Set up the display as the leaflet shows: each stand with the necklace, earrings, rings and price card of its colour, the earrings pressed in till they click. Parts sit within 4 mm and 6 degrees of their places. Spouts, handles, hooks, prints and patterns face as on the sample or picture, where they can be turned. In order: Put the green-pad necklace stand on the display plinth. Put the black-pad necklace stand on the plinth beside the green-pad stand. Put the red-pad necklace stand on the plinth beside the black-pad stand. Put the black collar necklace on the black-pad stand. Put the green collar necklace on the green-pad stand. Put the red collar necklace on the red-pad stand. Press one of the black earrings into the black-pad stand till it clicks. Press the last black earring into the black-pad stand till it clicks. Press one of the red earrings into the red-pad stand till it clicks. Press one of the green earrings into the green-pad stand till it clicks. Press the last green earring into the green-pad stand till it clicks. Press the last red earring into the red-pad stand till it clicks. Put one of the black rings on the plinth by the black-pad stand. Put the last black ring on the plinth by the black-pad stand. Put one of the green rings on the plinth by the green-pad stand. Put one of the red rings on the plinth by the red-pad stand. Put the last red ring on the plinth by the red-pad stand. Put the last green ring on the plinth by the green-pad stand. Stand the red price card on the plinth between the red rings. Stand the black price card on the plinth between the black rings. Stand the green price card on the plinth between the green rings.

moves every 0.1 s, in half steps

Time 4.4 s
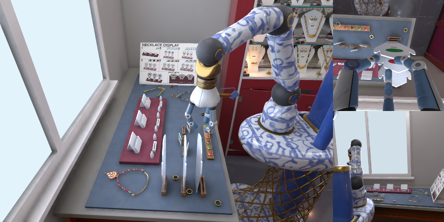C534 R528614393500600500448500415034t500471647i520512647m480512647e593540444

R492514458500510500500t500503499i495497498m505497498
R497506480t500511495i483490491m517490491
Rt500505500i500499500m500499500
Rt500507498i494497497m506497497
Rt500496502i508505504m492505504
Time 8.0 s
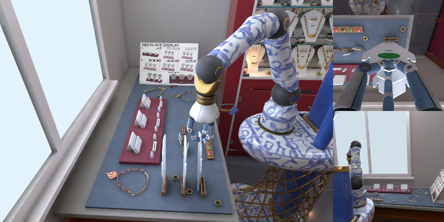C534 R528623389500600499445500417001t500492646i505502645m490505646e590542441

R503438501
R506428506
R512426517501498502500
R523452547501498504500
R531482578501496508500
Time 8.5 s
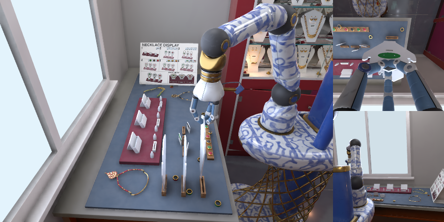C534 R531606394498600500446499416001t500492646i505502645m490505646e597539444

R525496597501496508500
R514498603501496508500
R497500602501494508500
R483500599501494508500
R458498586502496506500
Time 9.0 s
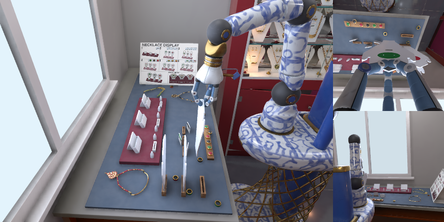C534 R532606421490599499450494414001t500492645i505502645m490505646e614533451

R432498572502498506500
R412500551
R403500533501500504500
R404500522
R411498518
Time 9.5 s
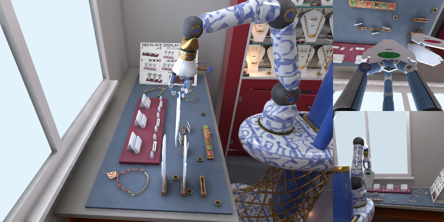C534 R510606434487599499451493413001t500492645i505502645m490505646e597538454

R431498513501498502500
R452500508
R476500504
hold
hold
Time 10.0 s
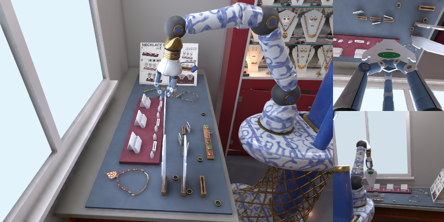C534 R499606436487599500452493412001t500492645i505502645m490505646e587543454

hold
R499498498501500502500
B505501498
B514504494
B524507490
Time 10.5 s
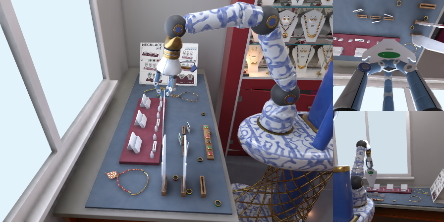C534 R496605437485599500452493413001t500492645i505502645m490505646e585542454

B531508487
B535509485
R501500502 B536510484
B535510484
B531509486
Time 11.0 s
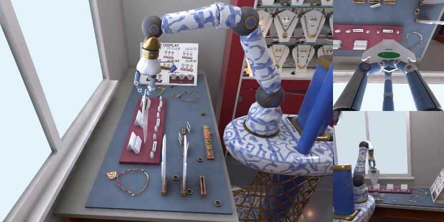C534 R477606440486599501447493416001t500492645i505502645m490505646e567542452

B525506489
B516504493
hold
hold
hold
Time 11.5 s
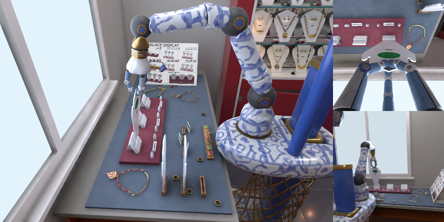C534 R470606441486599501445493417001t500492645i505502645m490505646e559542451

hold
hold
hold
R500500500
R490510502500498500500
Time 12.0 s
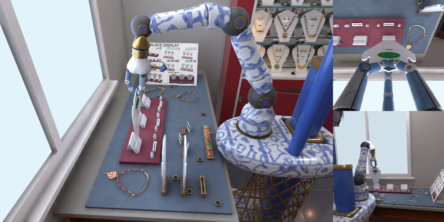C534 R470606441486599501445493417001t500492645i505502645m490505646e560542451

R482518504500496500500
R478524505500496500500
R482526504501496502500
R492524501
R503520501
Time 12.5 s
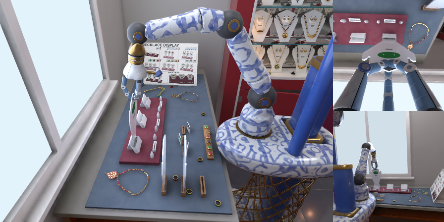C534 R465612442485599501448493415001t500492645i505502645m490505646e555545452

R506516499
R504512500
R487506499501500502500
R466504502500500504500
R449504503501500506500
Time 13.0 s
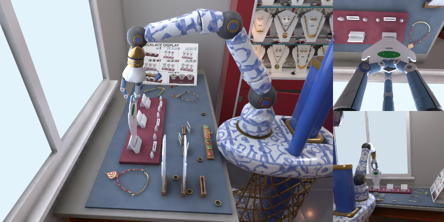C534 R463614442483599501448492415001t500492645i506502645m490505646e554546452

R444506503501500508500
R442510502501500508500
R442512502501500508500
R448512501501500508500m517491490
R457512501501500508500
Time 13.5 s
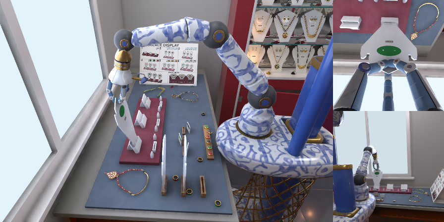C534 R448617442478598502448490415003t500492645i506501645m487506648e543554451

R466512502501500508500
R475514502501500508500
R487508501
R496500500
hold
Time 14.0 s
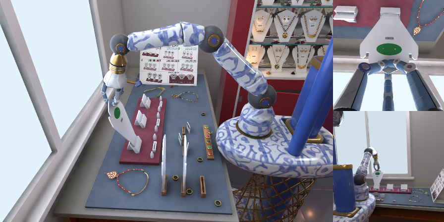C534 R442619443474597503449489415004t500492645i506502645m486507649e540557451

hold
R496512500
R493524499
R497528499
R504526500
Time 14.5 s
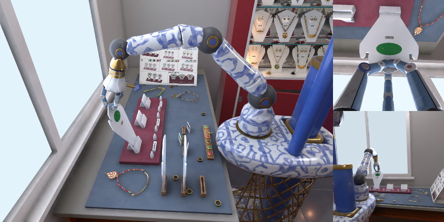C534 R441624443474597503449489415004t500492645i506502645m486507649e539558451

R506516499
hold
hold
R500502500500500500500i487494493
Rt500504497i493498496m515493491
Rt500493500i505504500m504499495
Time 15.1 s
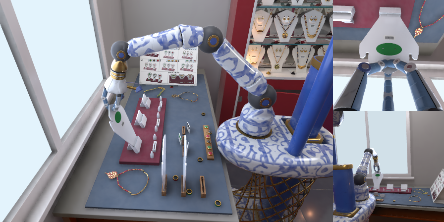C534 R442625443474597503449489415005t500492645i506501644m485507649e539558451

Rt500487501i512509502m497503497
R500500500t500488502i514510503m495504498
Rt500491502i512510503
Rt500497500i506504501
Rt500499500i501501500
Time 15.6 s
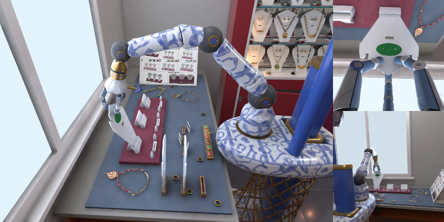C534 R442626443474596503449489415030t500478647i521512647m480511646e539558451

R500498500t500501500i498499500m501500500
R498496501
R496490500500500504500i498499500
R491478500501500508500
R488466499501502513500
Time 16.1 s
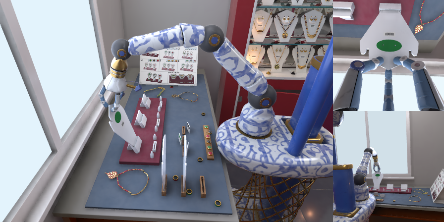C534 R441622443470595503449487415027t500479647i518511647m481511646e540557451

R488458497498508516500
R499466487495522513500
R519482474486540504500
R533492466481554497500
R540496461478562494500
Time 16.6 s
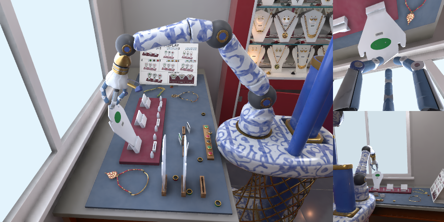C534 R444616437466594504425476438027t500479647i518511647m481511646e545552447

R541496460478566494500
R543498459478566494500
R543498459478566494500
R541496460480566494500
R541496458482566495500
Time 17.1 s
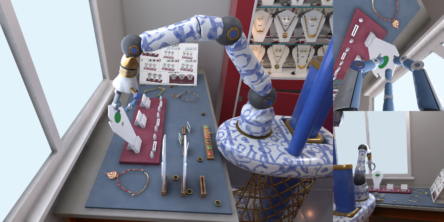C534 R456615426473596504404473498027t500479647i518511647m481511646e551548441

R541498458482566495500
R541496458484568494500
R541496460484568494500
R541496458484568494500
R541496460486568493500
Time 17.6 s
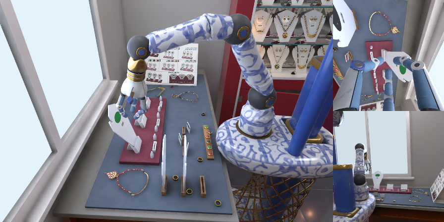C534 R467615414481598504421482559027t500479647i518511647m481511646e557545435

R541498460486568493500
R541498458486568493500
R541496460489568494500
R541496458490568493500
R542498457490568493500
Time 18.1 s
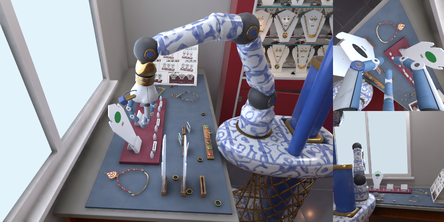C534 R479614403489599503472494596027t500479647i518511647m481511646e561544430

R542498457492568492500
R541496460492570492500
R540496461495570493500
R539496463495566493500
R537498464495560493500
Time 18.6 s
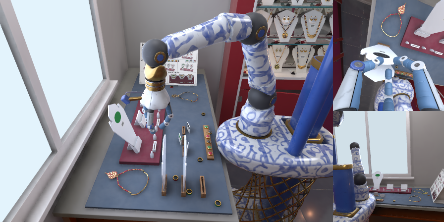C534 R490613392496600501534500594027t500479647i518511647m481511646e566543426

R529498472497548493500
R522498480498534495500
R511498486499522498500
hold
R500500500
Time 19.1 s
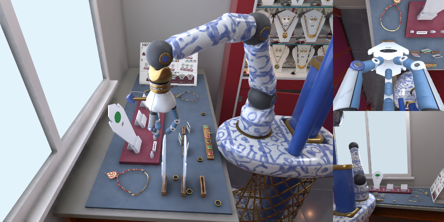C534 R494613388499600501555500584027t500479647i518511647m481511646e567543424

hold
hold
R503518501
R504538500499500498500
R504544500
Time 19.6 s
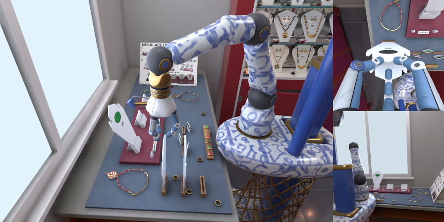C534 R495618388500600500555500584027t500479647i518511647m481511646e567543424

R501542502
R501538502
R500532500
R500518500
hold
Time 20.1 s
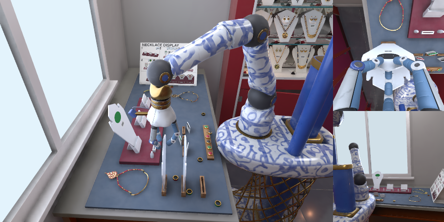C534 R495626388500600500555500584027t500479647i518511647m481511646e566544423

hold
hold
Rt500505500i496497500m504498500
hold
Rt500505500i495497500m504498500
Rt500505500i495497500m504497500
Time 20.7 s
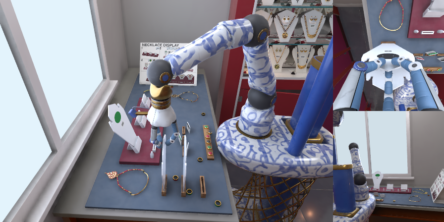C534 R495626388500600500555500584017t500484647i514508647m485509646e566544423

Rt500505500i495497500m504497500
Rt500505500i495497500m504497500
Rt500505500i495497500m504498500
Rt500505500i495497500m504498500
Rt500501499i496498499m501500499
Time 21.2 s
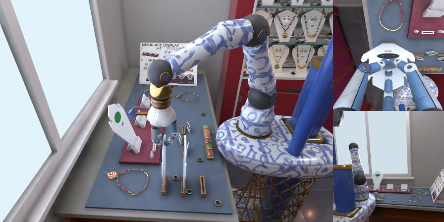C534 R495626388500600500555500584004t500491647i508504648m489506647e566544423

Rt500504497i493497496m507496496
Rt500509495i488494492m513493492
Rt500512494i486493490m516491490
Ri486492490
hold
hold
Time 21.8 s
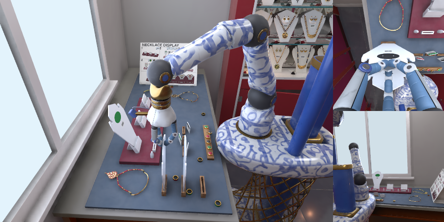C534 R495626388500600500555500584001t500493646i506503646m490506646e566544423

R500484500
R500468500
R500448500m515491491
R499434503500496500500
R498426516500486500500
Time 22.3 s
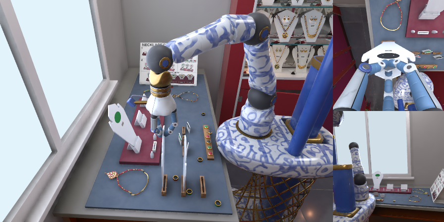C534 R494614389500600500553500585001t500493646i506503646m490506646e567543424

R494430531501472502500
R489454551501456502500
R487482565501442502500
R486498572503436501500
R485500574503434501500
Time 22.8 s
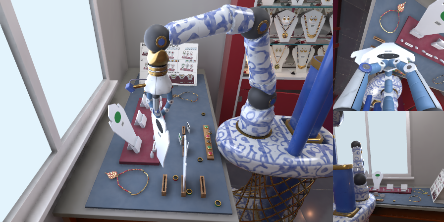C534 R491606404498600501508499600001t500493646i506503646m490506646e569540431

R484500573503434503500
R485498574502434504500
R487498574502432504500
R485500574503432503500
R484498573505434502500
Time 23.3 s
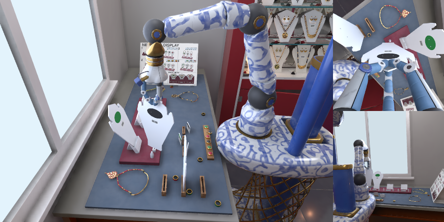C534 R487606425495600501448497585001t500493646i506503646m490506646e570538439

R484498573505434502500
R485500574503434503500
R485500574505434502500
R484498573505434502500
R486498572505432502500
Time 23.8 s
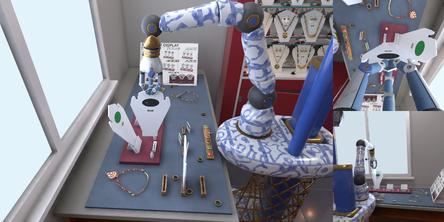C534 R482606444492600501408493539001t500493646i506503646m490506646e569538445

R487500574505432502500
R485500574508434503500
R484498573508434503500
R484498573508434503500
R485500574507434501500
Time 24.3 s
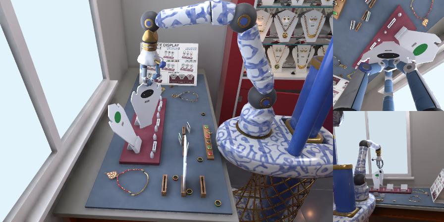C534 R478606465490599501403490478001t500493646i506503646m490506646e565539451

R485500574508434503500
R486500572508434503500
R485498570510434502500
R485498566508440503500
R488500558508448503500
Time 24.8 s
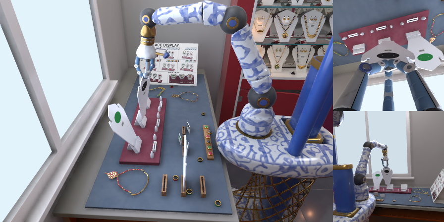C534 R473606483487599501432492427001t500493646i506503646m490506646e560543459

R493500543505462502500
R494498527503474501500
R498498514503486501500
hold
hold
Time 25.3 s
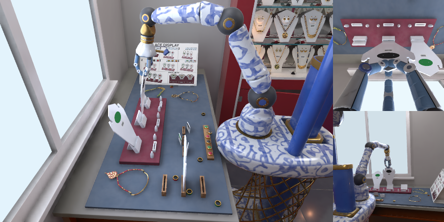C534 R472606489486599501446493416001t500493646i506503646m490506646e559544462

hold
R491510500500502500500
R485520500500504500500
R485526500
R491524500
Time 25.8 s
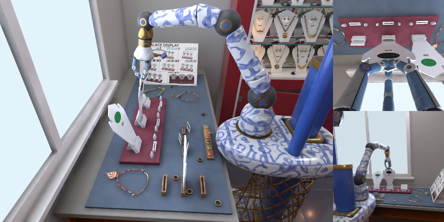C534 R470611489486599501444493417001t500493646i506503646m490506646e556546462

R497520499
R502518499
R506514499
R504510500
R486506502499502503500
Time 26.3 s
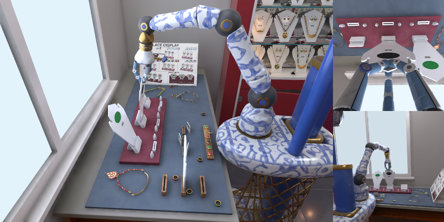C534 R470614488486599501444493418001t500493646i506503646m490506646e556545462

R462504504500502504500
R447504504501500506500
R441506504501500508500
R438508503500500509500
R438512503500500509500
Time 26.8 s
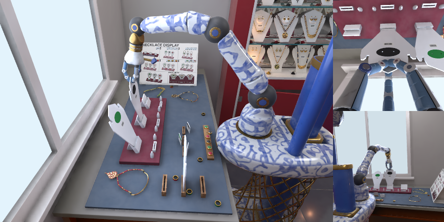C534 R455615489480598501444489418002t500493646i507502646m489506647e547552465

R444514503500500509500
R452514501501500508500
R461514502501500508500
R472514501
R486508502501500506500
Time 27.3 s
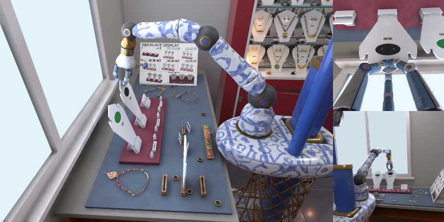C534 R445620490475597501445487418004t500493646i507501646m487508649e539560466

Rm519489488
hold
hold
hold
hold
R496510500
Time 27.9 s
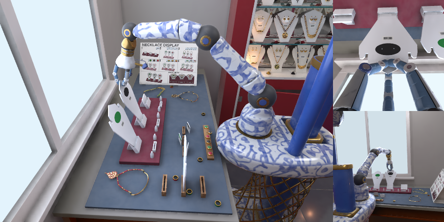C534 R445620490474597502445487418004t500493646i507501646m486508649e540560466

R493524499
R497530499
R504528500
hold
R502504499
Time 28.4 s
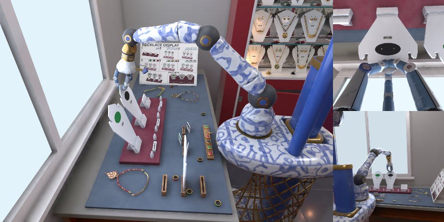C534 R445625490474597502445487418004t500493646i506501645m486508649e539560466

hold
hold
R498502501500500500500i486494492
Rt500504497i492498495m514492491
Rt500493499i504504499m503498495
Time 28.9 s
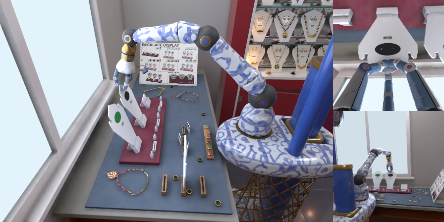C534 R445625490474597502445487418005t500492645i507501645m486508649e539560466

Rt500486501i512509502m496502498
Rt500487501i513510502m495503498
Rt500492501i512510502m495503499
Ri505504501m497502500
Ri501501500m499500500
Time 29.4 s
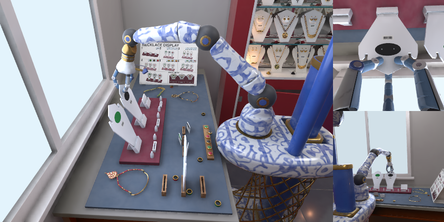C534 R445626490474597502445487418029t500478646i520512647m480511646e539560466

R500498500t500502499i498499499m502499499
R500496500t500506498i493496497m507496497
R496488502501500502500t500501500i499499500m501500500
R492478501501500508500t500503499i495497498m505497498
R489468496499500513500t500507498i491495496m509495496
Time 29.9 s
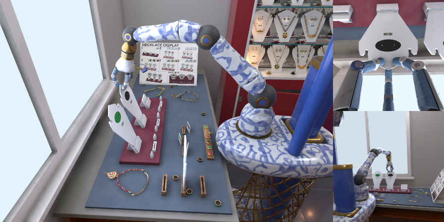C534 R443622490470595502445485418019t500482645i515509644m485509645e540560466

R491458489501500517500t500497501i502501501m498501501
R508464468500500511500t500495502i505503503m495503503
R536480438500500500500
R558492418499498494500
R563494411500498491500
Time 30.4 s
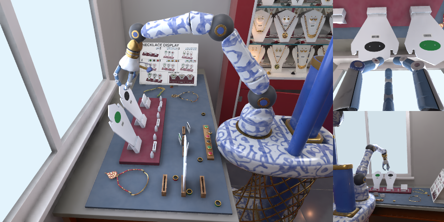C534 R451616475467594502446483417025t500479646i518510646m482510647e550549460

R565496410500498489500
R563496409499498487500
R563496409499498487500
R563496409499498487500
R564496408499500487500
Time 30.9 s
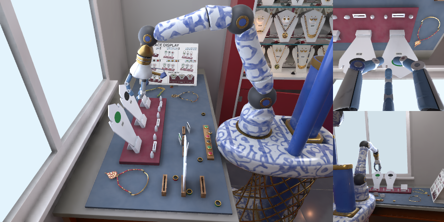C534 R469615451476597501446488417026t500479646i518510646m482510647e563541451

R564496408500500489500
R563496409498498490500
R563496409497498488500
R563498409499498487500
R563498409500498489500
